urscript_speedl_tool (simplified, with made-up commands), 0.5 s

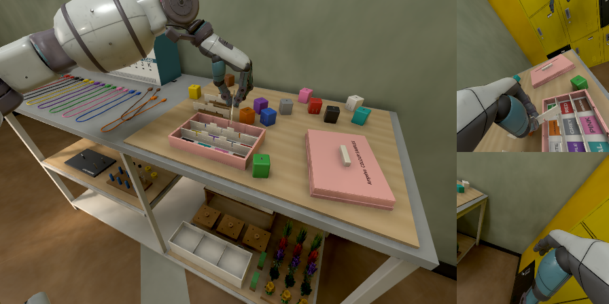R 704 130 -84, 0 100 0, 64 0 77, 119, tips 21 -14 152, 30 130 154, 6 130 155. L 15 257 553, 6 100 1, -100 6 6, 0, tips 21 -47 153, 29 -65 155, 5 -66 154. Base. Head 40 39. Camera 378, 0 63 78, 100 0 0

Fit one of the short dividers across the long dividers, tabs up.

right: speedl(in_tool([0.000, 0.000, 0.000, 0.00, 0.00, 0.00]), a=5)
right: rq_move(0)
right: set_thumb([0.000, 0.000, 0.000])
right: set_index([0.000, 0.000, 0.000])
right: set_middle([0.000, 0.000, 0.000])
left: speedl(in_tool([0.127, -0.023, 0.027, -0.01, 0.03, 0.64]), a=5)
left: rq_move(255)
left: set_thumb([0.000, 0.000, 0.000])
left: set_index([0.000, 0.000, 0.000])
left: set_middle([0.000, 0.000, 0.000])
set_base([0.000, 0.000, 0.000])
set_head([0.00, 0.00])
